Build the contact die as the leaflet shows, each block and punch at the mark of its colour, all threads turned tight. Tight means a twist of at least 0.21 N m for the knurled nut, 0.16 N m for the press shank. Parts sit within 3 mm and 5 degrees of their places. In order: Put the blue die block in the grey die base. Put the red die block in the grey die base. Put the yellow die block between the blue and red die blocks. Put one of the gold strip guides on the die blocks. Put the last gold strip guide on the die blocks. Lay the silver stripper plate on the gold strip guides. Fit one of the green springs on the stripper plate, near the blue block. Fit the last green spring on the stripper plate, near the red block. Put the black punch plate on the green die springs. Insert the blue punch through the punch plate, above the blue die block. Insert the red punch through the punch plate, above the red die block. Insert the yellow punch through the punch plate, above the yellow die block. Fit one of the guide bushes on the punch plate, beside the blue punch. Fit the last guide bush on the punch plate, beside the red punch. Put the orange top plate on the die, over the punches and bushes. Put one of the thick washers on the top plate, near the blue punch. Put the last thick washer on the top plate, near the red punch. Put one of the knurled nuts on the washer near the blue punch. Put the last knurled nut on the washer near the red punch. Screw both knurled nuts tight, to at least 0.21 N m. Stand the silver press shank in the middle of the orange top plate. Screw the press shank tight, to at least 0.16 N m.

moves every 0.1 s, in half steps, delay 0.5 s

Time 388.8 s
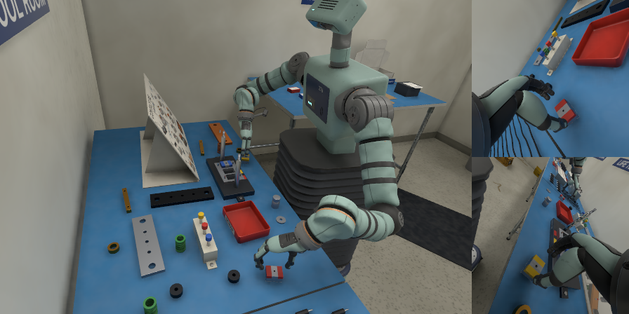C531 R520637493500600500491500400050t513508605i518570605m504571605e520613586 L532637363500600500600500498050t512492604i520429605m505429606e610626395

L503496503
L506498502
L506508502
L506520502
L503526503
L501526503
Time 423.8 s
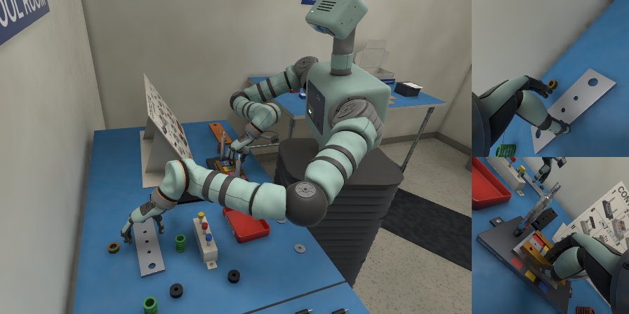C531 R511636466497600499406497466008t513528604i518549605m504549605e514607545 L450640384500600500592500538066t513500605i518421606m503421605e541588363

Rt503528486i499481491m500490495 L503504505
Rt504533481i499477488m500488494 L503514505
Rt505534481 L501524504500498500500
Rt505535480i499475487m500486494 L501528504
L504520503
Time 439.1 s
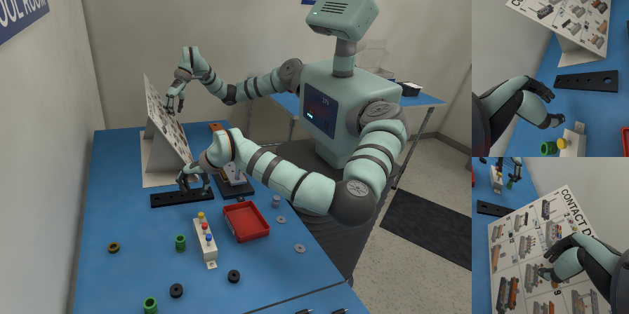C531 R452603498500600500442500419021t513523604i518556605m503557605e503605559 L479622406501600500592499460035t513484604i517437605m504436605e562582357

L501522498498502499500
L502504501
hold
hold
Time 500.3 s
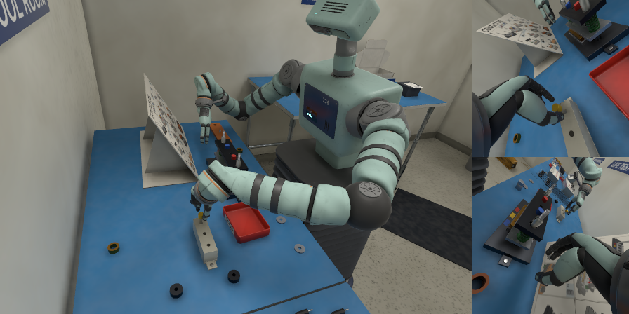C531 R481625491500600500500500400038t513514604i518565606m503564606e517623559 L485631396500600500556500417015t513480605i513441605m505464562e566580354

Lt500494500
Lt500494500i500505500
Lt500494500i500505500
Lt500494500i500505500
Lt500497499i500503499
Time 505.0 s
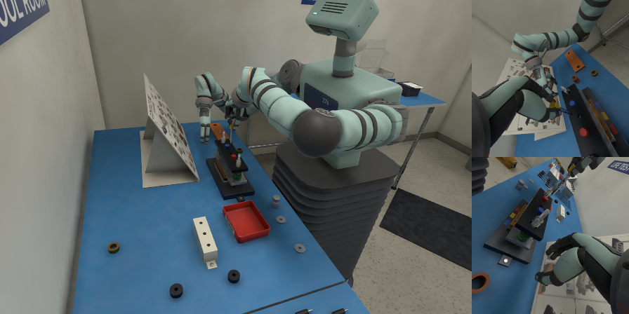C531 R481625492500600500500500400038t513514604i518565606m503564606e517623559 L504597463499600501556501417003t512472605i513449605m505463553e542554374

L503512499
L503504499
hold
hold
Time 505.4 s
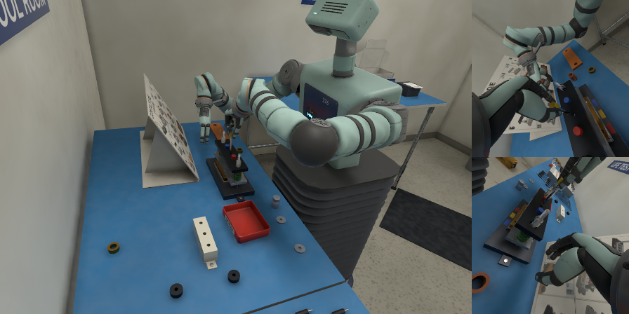C531 R481625492500600500500500400038t513514604i518565606m503564606e517623559 L504605463499600501556501417003t512472605i513449605m505463553e542559374

hold
hold
hold
hold
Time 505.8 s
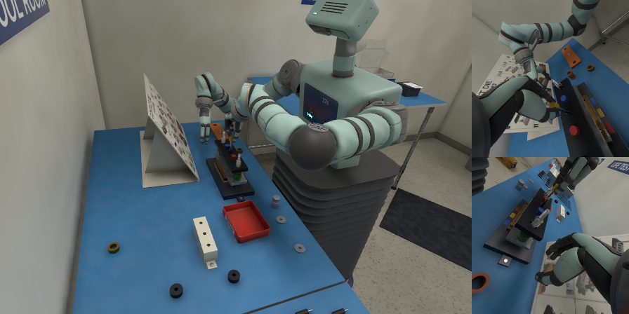C531 R481625492500600500500500400038t513514604i518565606m503564606e517623559 L504607463499600501556501417003t512472605i513449605m505463553e542562374

hold
L503502499
L503510499
L503520499
L503528499
L503532499
L503534499
L502532501
L503526499
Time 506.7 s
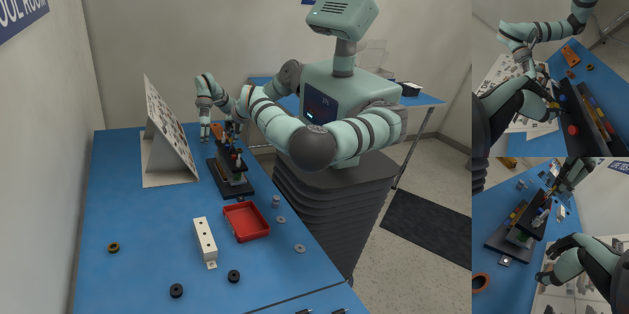C531 R481625492500600500500500400038t513514604i518565606m503564606e517623559 L504609463499600501556501417003t512472605i513449605m505463553e542563374

L503514499
L503504499
hold
hold
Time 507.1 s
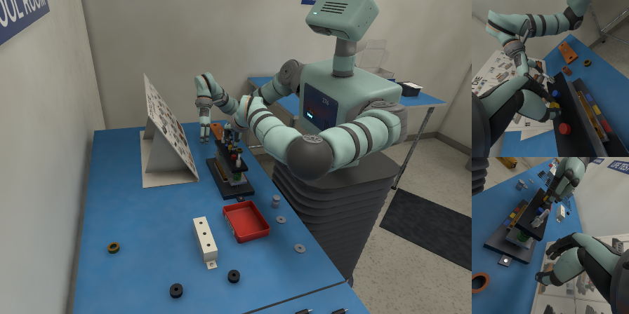C531 R481625492500600500500500400038t513514604i518565606m503564606e517623559 L504617463499600501556501417003t513472605i513449605m505463553e542568374

Lt502491497i502508497
Lt500497499i500503499
Lt500501500i500499500
Lt500502500
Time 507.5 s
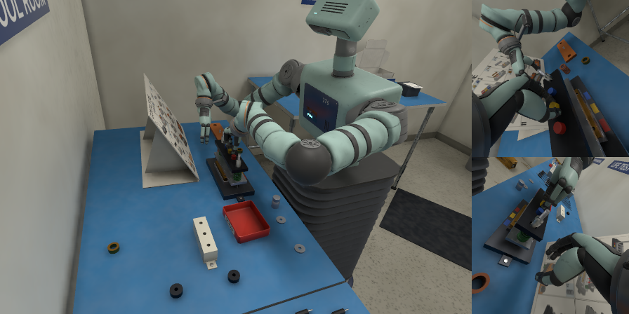C531 R481625492500600500500500400038t513514604i518565606m503564606e517623559 L504620463499600501556501417003t512471605i513449605m505463553e542571374

Lt500503500i500499500
Lt500503500i500498500
Lt500507500i500495500m500500501
L503500499t500508500i500494500m500501504
hold
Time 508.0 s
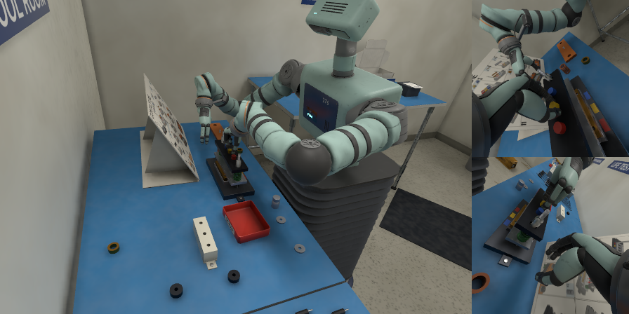C531 R481625492500600500500500400038t513514604i518565606m503564606e517623559 L504620463499600501556501417004t513472604i513447605m505463553e542571374

Lt500506501m500500505
L504498500t500506501i499496500m500500505
L504486500t500506501m500500505
L503470499i499500500m500500502
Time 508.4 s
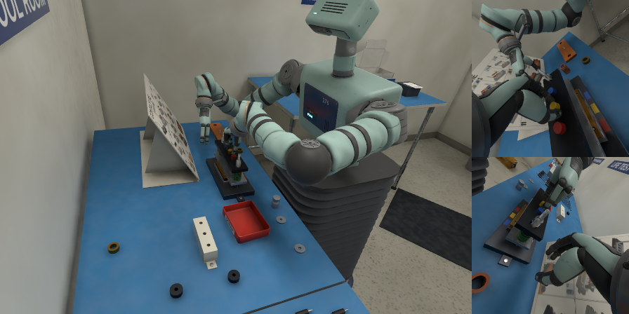C531 R481625492500600500500500400038t513514604i518565606m503564606e517623559 L504620463499600501556501417007t513474604i513445605m505462553e542571374

L503448499t500499500i500503500m500500501
L503434499t500497500m500500501
L503444499
L503464499
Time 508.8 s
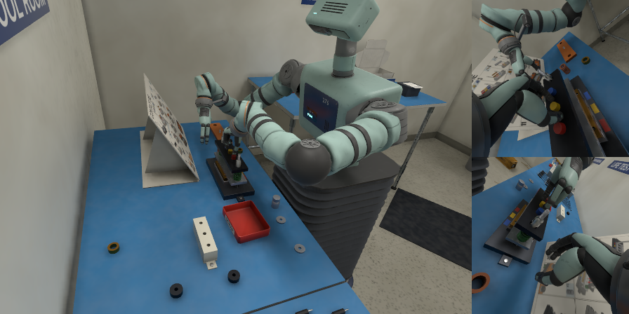C531 R481625492500600500500500400038t513514604i518565606m503564606e517623559 L504620463499600501556501417015t512480604i513440605m505463559e542571374

L503482499
hold
hold
hold
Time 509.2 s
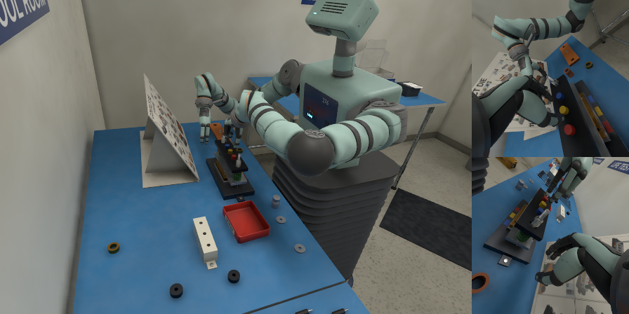C531 R481625492500600500500500400038t513514604i518565606m503564606e517623559 L504610463499600501556501417017t512482605i512440605m505464562e542564374

Lt500503500i501496501m500500503
Lt500512501i500486501m499497517
Lt500522500i505476500m498480535
Lt500526498i505477499m499456538
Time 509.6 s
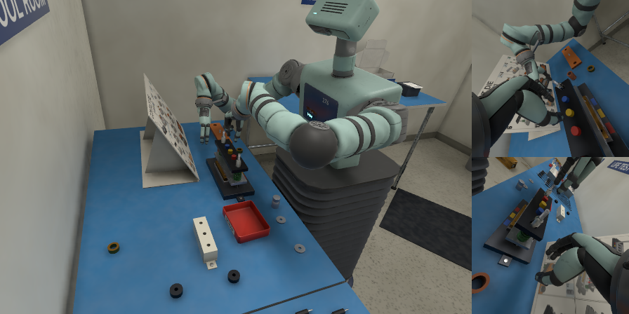C531 R481625492500600500500500400038t513514604i518565606m503564606e517623559 L504606463499600501556501417015t513481605i512441605m505464562e542561374

Li505484498m500451524
Li504492498m502468507
Lt500504499m502483500
hold
hold
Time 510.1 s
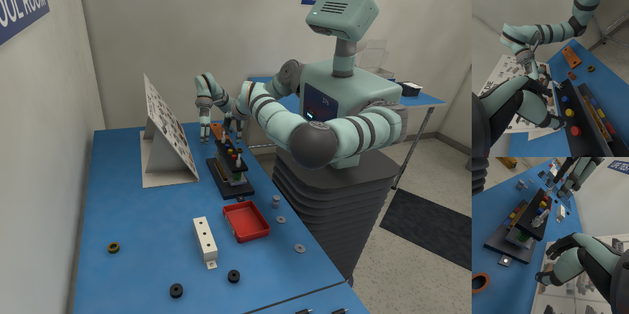C531 R481625492500600500500500400038t513514604i518565606m503564606e517623559 L505606463499600501556501417044t512496606i515423606m504455590e542561374

Lm500499500
L500494496500498500500t500492501i500503500m500505500
L498486481500494500500t500486501i500509500m500510500
L494480459502488501500t500485501i500510500m500512500
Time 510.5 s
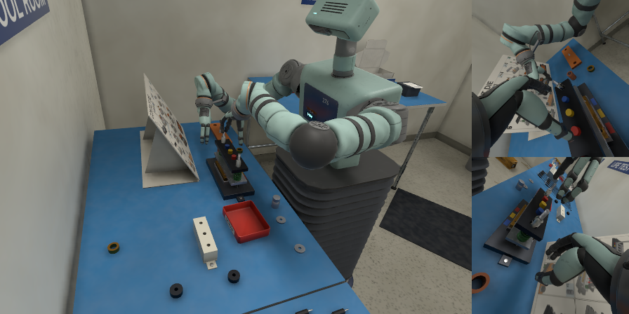C531 R481625492500600500500500400038t513514604i518565606m503564606e517623559 L505606463499600501556501417080t512510603i520413605m505412605e542561374

L488484427500478500500t500488500m500512500
L482492399501468498500t500488500i500508499m500512500
L478496381501462498500t500494500i500511500m500512500
L475496373498460499500t500494500m500505500
L473496372498460499500i500505500m500505500
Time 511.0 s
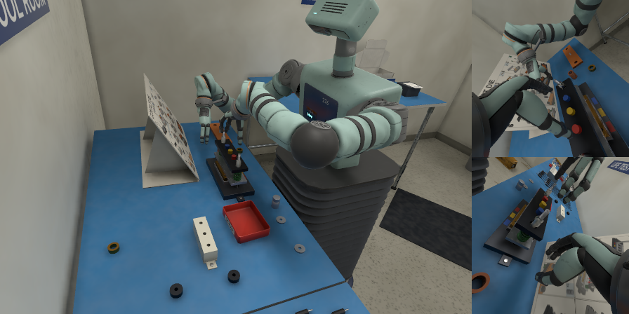C531 R481625492500600500500500400038t513514604i518565606m503564606e517623559 L504605462499600501558501419074t513503604i520418606m506415605e543560373

L473498372498458499500t500498500i500500499m500501500
L473498374497458501500t500501500i500501500
L473498372497460501500t500499500i500502500m500501500
L475496373498460499500t500495499i500504500m500503499
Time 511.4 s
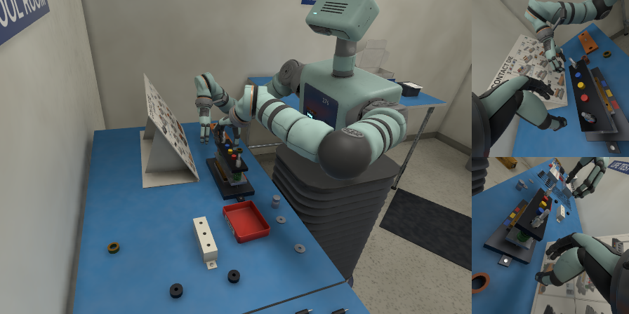C531 R481625492500600500500500400038t513514604i518565606m503564606e517623559 L500603441500600502574502433046t513489605i520430605m506430605e555558361

L475498373498458499500t500499500i501500500m500501500
L473500374497458501500
L473508374497460501500i500499500e513498496
L474528375498460499500
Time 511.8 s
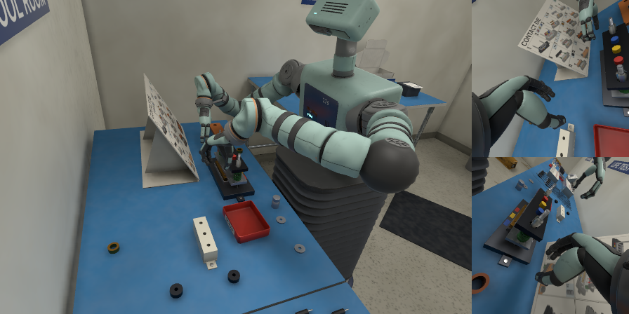C531 R481625491500600500500500400038t513514604i518565606m503564606e517623559 L493603413499600501591501460040t513487605i520434605m506434605e569557352

L475548382498462499500
L479572404497468501500
L485582432497476501500
L491570464497488501500
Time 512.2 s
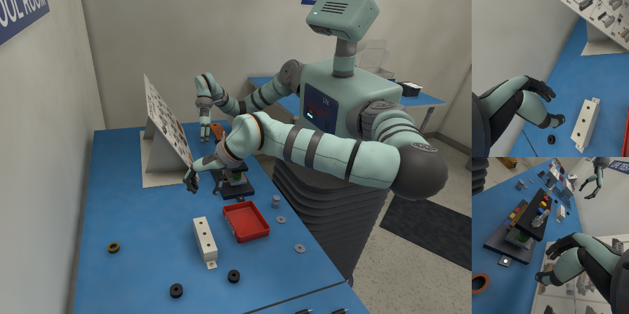C531 R481625491500600500500500400038t513514604i518565606m503564606e517623559 L487603384500600501599500490037t512485604i520436605m506435605e578556349

L497546489499496502500
L500520500
L501504503
hold
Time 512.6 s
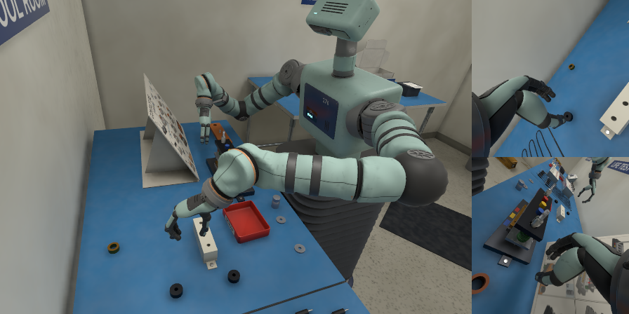C531 R481625491500600500500500400038t513514604i518565606m503564606e517623559 L482614359500600501599499517038t512486605i520436605m506435605e578560349

hold
hold
hold
hold
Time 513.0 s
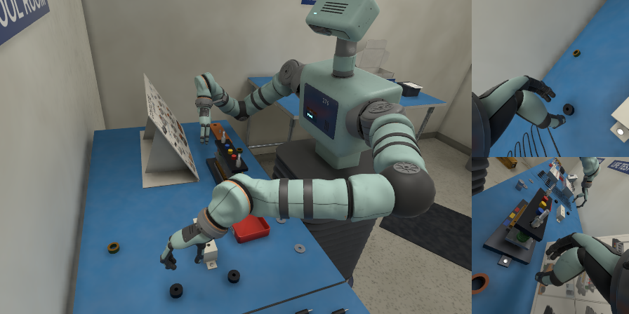C531 R481625491500600500500500400038t513514604i518565606m503564606e517623559 L481625353500600500597500523038t512486605i520436605m506435605e576566349

L502496505
hold
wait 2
B500500494
B499501479
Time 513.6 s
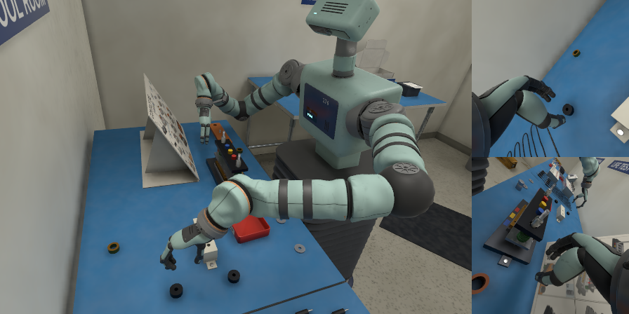C531 R481625491500600500500500400038t513514604i518565606m503564606e517623559 L481625354500600500597500523038t512486605i520436605m506435605e576566349

B499501462
B499501448
B498502440
B498502439
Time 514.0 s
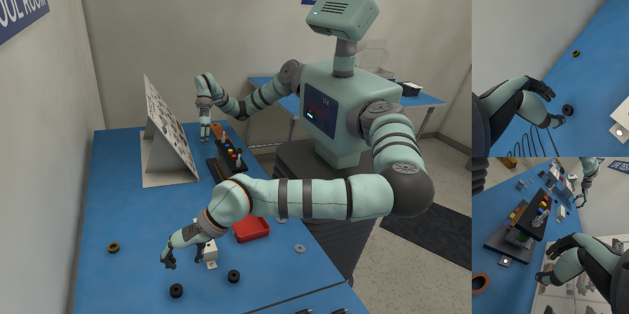C531 R481625491500600500500500400038t513514604i518565606m503564606e517623559 L480625354500600500597500523038t512486605i520436605m506435605e576566349

B499502444
B499501454
B499501470
hold
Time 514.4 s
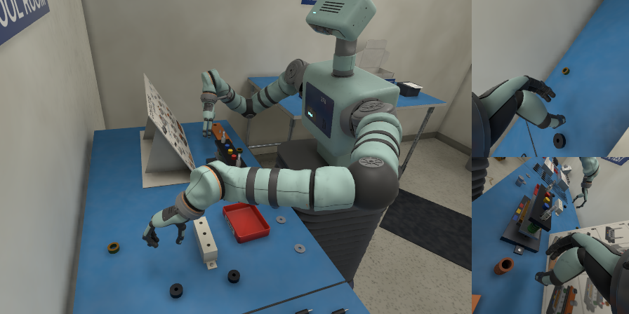C531 R483625506500600500487500401038t513514604i518565606m503564606e526623567 L466625370500600500599500510038t512486605i520436605m506435605e562566352

hold
hold
hold
hold
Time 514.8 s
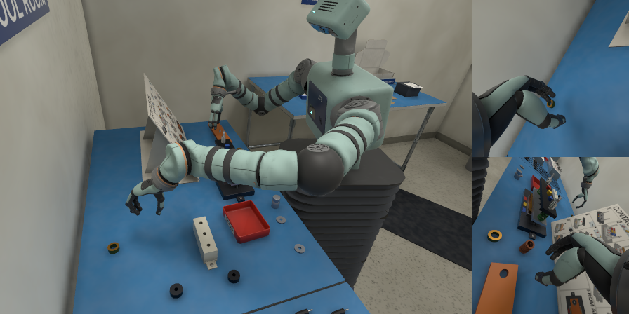C531 R490625524500600500472500404038t513514604i518565606m503564606e542623578 L451625393500600500600500495038t512486605i520436605m506435605e542566360

R504498501 L500496500
R516498493500494500500 L489496492500492500500
R533496484500486500500 L475498479500482500500
R561498468500476500500 L450502460500470500500
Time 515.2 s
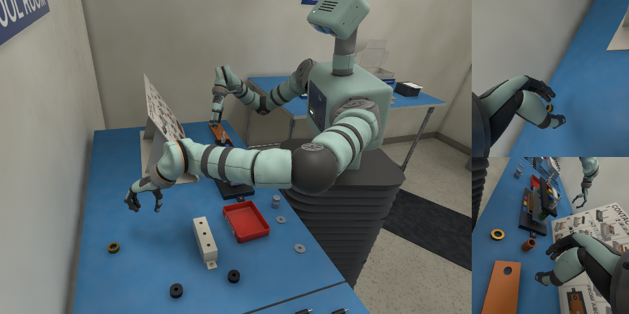C531 R490625525500600500471500404038t513514604i518565606m503564606e544623579 L450625394500600500600500494038t512486605i520436605m506435605e540566361

R585506455500466500500e513512496 L428512446498458500500
R590526451500462498500e523528484 L428534446498458502500
R581544456498466498500e533536475 L443552457498464502500
R556554470498476498500e541540473 L466554474498478502500
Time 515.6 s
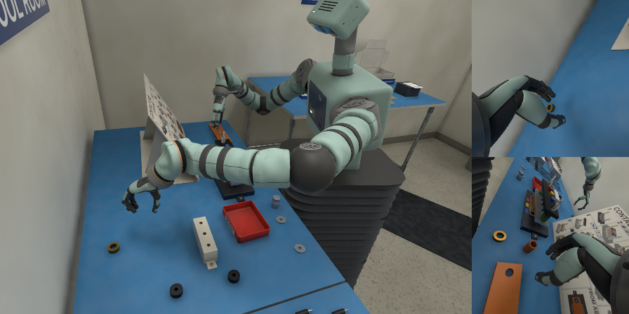C531 R492625524500600500475500403038t513514604i518565606m503564606e544623580 L448625392500600501600500498038t512486605i520436605m506435605e539566362

R531554483500488500500e541536473 L488542490498490502500
R515534495500494500500e528524481 L499522496
R506514499
hold
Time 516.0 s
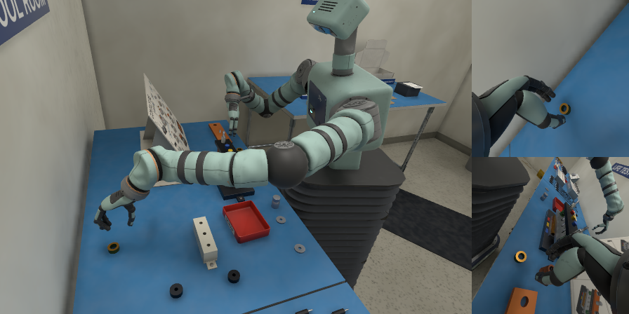C531 R509629514500600500499500400038t513514604i518565606m503564606e548626579 L434631381501600501597499526038t512486605i520436605m506435605e529571371

hold
hold
hold
R504506503 L504496503
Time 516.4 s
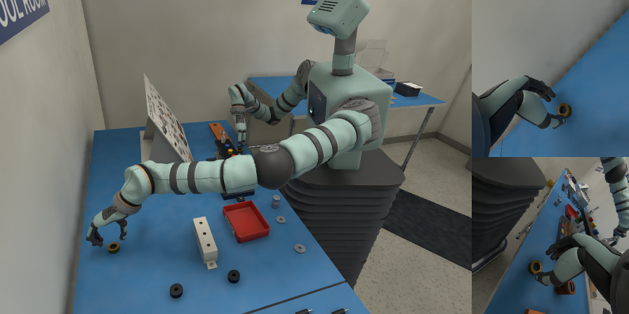C531 R515639511500600500508500400038t513514604i518565606m503564606e556633574 L430639379501600500594499533038t512486605i520436605m506435605e524577377

R504516503
R504524501
R506528501
R504522501
R502510500
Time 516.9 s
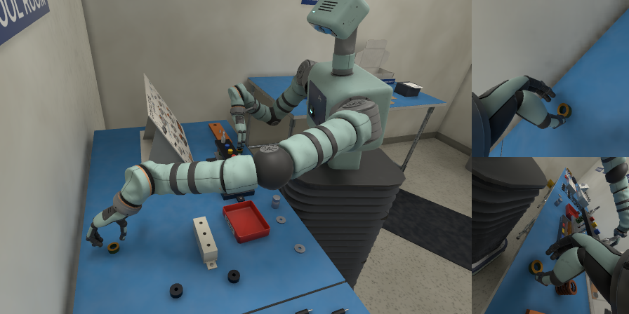C531 R515640511500600500508500400038t513514604i518565606m503564606e557634574 L430639379500600500594500533038t512486605i520436605m506435605e524577377

hold
hold
Rt500503500i500497500m500497500
Rt500505500i500495500m500494500
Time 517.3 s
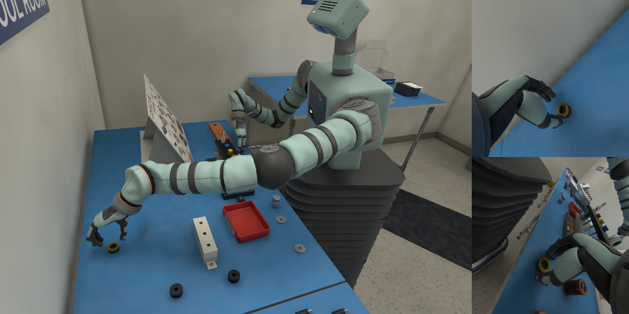C531 R516646511500600500508500400038t513514604i518565606m503564606e561636572 L430639379500600500594500533038t512486605i520436605m506435605e524577377

Rt500505500i500495500
Rt500504500i500494500m500494500
Rt500504500i500494500m500494500
Rt500504500i500494500m500494500
Rt500504500i500494500m500494500
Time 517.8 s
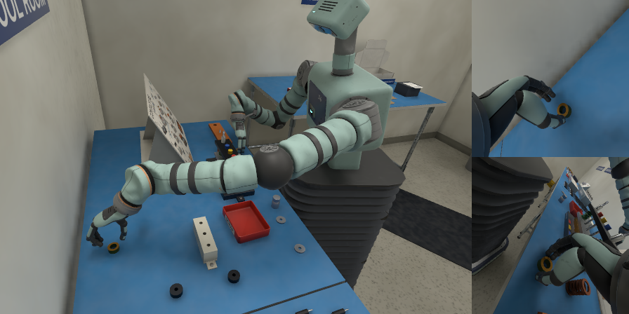C531 R516646511500600500508500400035t513515604i518563606m503563606e562637571 L430639379500600500594500533038t512486605i520436605m506435605e524577377

Rt500501500i500498500m500499500
Rt500507498i499496498m500498498
Rt501514496i499493497m501496497
Rt501518495i499490496m501494497
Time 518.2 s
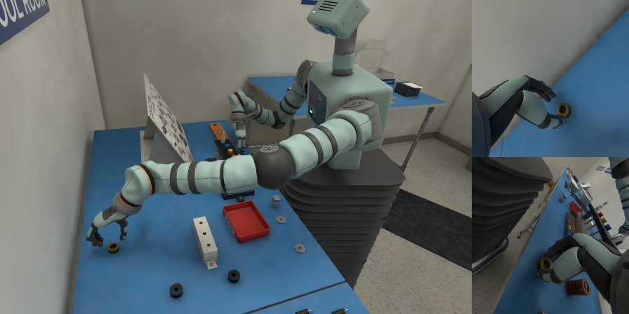C531 R516646511500600500508500400024t513520604i518556606m503556606e562637571 L430639379500600500594500533038t512486605i520436605m506435605e524577377

Rt501516496
Rm500493498
hold
Rt501511498i500494499m500495499
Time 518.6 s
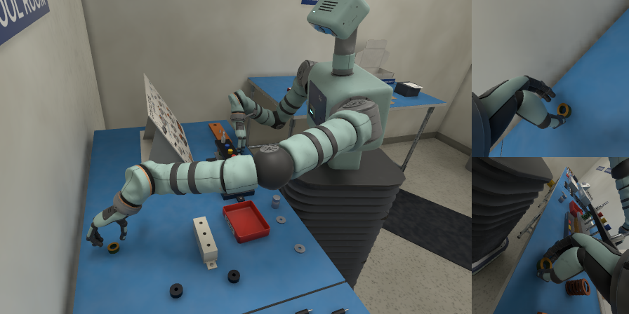C531 R516646511500600500508500400021t513520604i518554605m503554605e562637571 L430639379500600500594500533038t512486605i520436605m506435605e524577377

R502496500
R502484500t500511497
R502468502e478488508
R502442502e458474521
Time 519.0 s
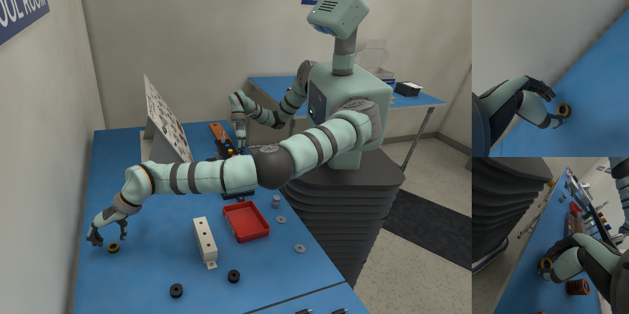C531 R516646511500600500508500400020t513522604i518553605m503554605e562637571 L430639379500600500594500533038t512486605i520436605m506435605e524577377

R500416498e435456531
R492400486500502500500t500512497i499493498e414440525
R483392470500506500500t501513496i499492497m500494497e399430508
R466392443500510500500t501515496i499491497e384424477
